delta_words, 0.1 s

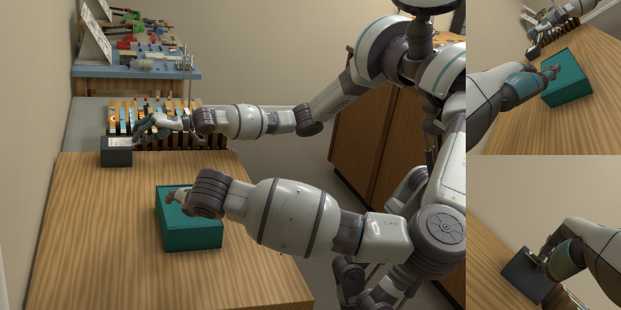R -277 723 1590, -76 64 -9, -58 -74 -34, 0, tips 21 50 152, 30 71 154, 6 67 154. L -45 682 978, -8 98 16, 42 18 -89, 46, tips 92 -104 108, 36 -168 129, 6 -173 141. Base. Camera 1610, 4 43 90, 100 -9 0

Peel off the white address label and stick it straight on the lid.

R right 2 tipaway 0t500506498i500493497m500497499 L right 0 close 12t486479484i501491491m500487489 B500500500
